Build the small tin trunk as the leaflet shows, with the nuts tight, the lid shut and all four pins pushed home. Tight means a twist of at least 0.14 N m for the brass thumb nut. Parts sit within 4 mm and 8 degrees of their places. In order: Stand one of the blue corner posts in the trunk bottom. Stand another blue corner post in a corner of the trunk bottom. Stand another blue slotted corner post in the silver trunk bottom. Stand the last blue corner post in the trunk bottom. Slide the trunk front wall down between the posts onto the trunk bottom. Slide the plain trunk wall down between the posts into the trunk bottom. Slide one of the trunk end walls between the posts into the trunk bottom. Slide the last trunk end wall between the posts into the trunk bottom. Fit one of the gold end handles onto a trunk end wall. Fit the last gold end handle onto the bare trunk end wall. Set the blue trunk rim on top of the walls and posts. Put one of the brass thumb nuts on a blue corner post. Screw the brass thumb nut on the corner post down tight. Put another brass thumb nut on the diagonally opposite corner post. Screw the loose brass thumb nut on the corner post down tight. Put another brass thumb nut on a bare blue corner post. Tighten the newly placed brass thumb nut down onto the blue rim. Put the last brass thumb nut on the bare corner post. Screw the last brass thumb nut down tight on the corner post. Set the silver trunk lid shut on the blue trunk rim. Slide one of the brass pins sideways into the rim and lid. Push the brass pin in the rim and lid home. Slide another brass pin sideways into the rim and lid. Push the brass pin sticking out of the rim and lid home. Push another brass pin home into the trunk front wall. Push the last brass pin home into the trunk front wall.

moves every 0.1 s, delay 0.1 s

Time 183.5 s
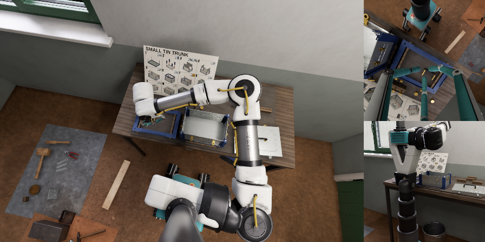C569 R460723339498600501402498520026t500481699i517510700m483510699e548625325

B473568500
B473567501
B474565501
B476562500
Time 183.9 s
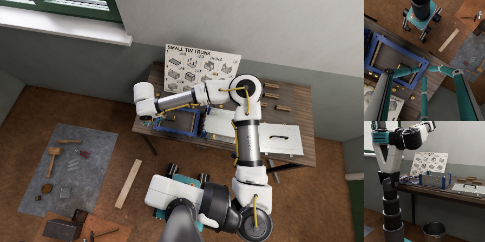C569 R461723338498600501402498520026t500481699i517510700m483510699e550625324

B478557500
B480551500
B483545501
B485538500
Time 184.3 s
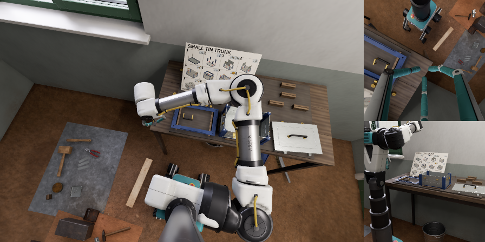C569 R463723338498600501402498520026t500481699i517510700m483510699e552625324

B488530500
B491521500
B495513500
hold
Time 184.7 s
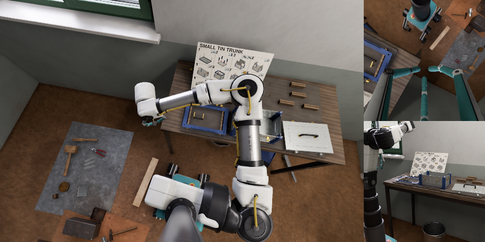C569 R464723338498600501402498520026t500481699i517510700m483510699e554624324

hold
hold
hold
hold
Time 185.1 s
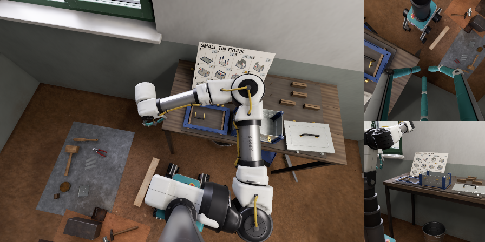C569 R463723338498600501402498520026t500481699i517510700m483510699e552624324

hold
hold
hold
hold
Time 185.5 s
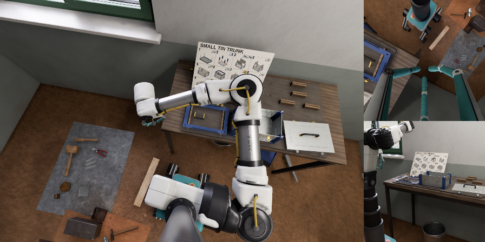C569 R462723338498600501402498520026t500481699i517510700m483510699e551625324

R508501501t500501500i499499500
R518503503501500500500t500502499i497498499m502499499
R531506506502500499500t500507498i491495497m509495497
R540508508503500499500t500501500i499499500m501500500
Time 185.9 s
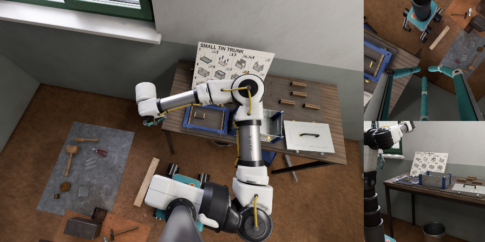C569 R465724339498600501402498520024t500482699i516509699m484509699e553625324

R548510510503500499500t500505499i493496498m506497499
R554511511504500499500t500498502i504502502m497502502e543498493
R558512512505500498500t500498501e545496490
R559512512506500498500e545496488
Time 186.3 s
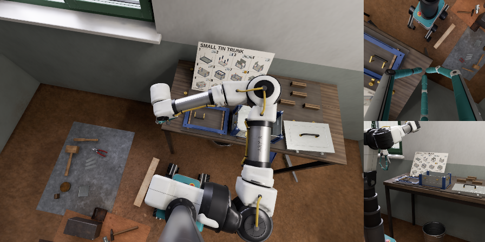C569 R480727343499600505402498520012t500486698i510505698m489507698e566625323

R558512512506500497500
R557512512506500498500
R557512512506500498500
R557512512505500498500
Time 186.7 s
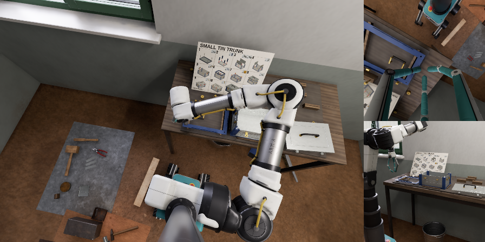C569 R500732348501599512402499520021t500483699i515508700m486509699e582624319

R556512512505500498500e540504481
R553512512504500498500e536504481
R547513510504500498500
R537515508
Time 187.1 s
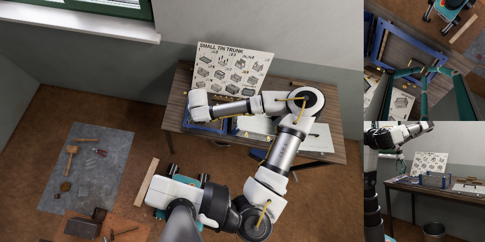C569 R520736353503598518402499520021t500483699i515508700m486509699e596625312

R524516505
R513516503
R504511501
hold
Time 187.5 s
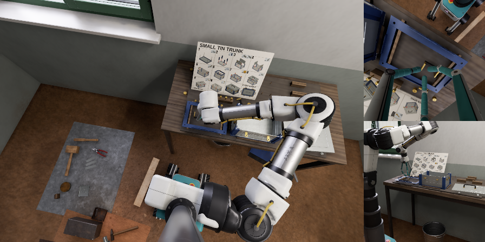C569 R531742356504598520402500519021t500483699i515508700m486509699e603629309

hold
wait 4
R498498500
hold
hold
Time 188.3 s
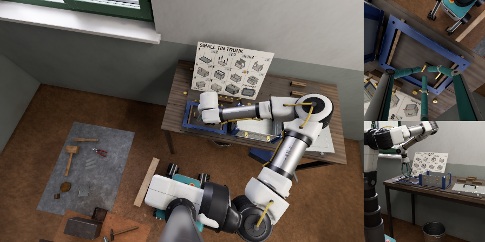C569 R531743356504598520402500520021t500483699i515508700m486509699e603630309

hold
R498508499
R498517500500499499500
R499522499
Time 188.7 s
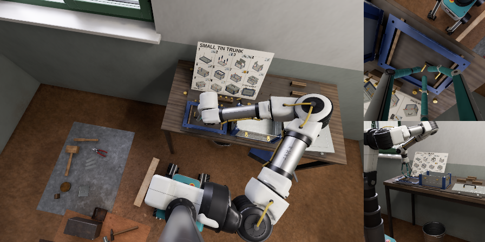C569 R531744356504598520402500520021t500483699i515508700m486509699e603630309

R499518500
R499511499
hold
hold
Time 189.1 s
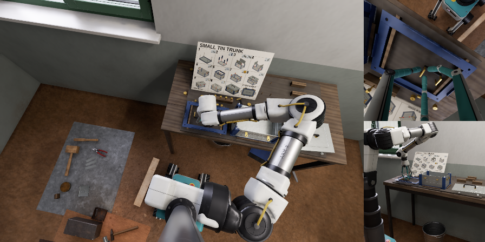C569 R531751356504598520402501519021t500483699i515508700m486509699e602635311

hold
Rt500503500i497499500m502499500
Rt500505500i495497500m504497500
Rt500505500
Rt500505500i495497500m504497500
